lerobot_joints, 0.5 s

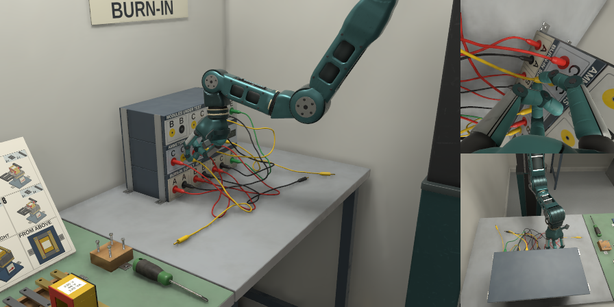R joints -12 22 83 8 -111 14, 562 109 975, 55 8 -83, 84 -7 54, 19, tips 0 30 106, 10 6 150, -10 6 150. Torso joints 836. Base. Camera -255 1079 1441, 55 -77 -34, -82 -58 -1
{"j1.pos": -11.6, "j2.pos": 22.4, "j3.pos": 83.4, "j4.pos": 7.8, "j5.pos": -111.2, "j6.pos": 14.3, "grip.pos": 13, "thumb_x.pos": 0.0, "thumb_y.pos": 29.6, "thumb_z.pos": 106.0, "index_x.pos": 10.4, "index_y.pos": 6.0, "index_z.pos": 150.2, "middle_x.pos": -10.4, "middle_y.pos": 6.0, "middle_z.pos": 150.2, "t1.pos": 835.6, "forward.pos": 0.0, "left.pos": 0.0, "turn_left.pos": 0.0}

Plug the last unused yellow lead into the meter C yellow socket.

{"j1.pos": -11.4, "j2.pos": 23.9, "j3.pos": 80.7, "j4.pos": 7.7, "j5.pos": -110.0, "j6.pos": 13.9, "grip.pos": 13, "thumb_x.pos": 0.0, "thumb_y.pos": 29.5, "thumb_z.pos": 106.1, "index_x.pos": -10.6, "index_y.pos": -6.0, "index_z.pos": 134.6, "middle_x.pos": 10.6, "middle_y.pos": -6.0, "middle_z.pos": 134.6, "t1.pos": 835.6, "forward.pos": 0.2, "left.pos": 0.0, "turn_left.pos": 0.0}
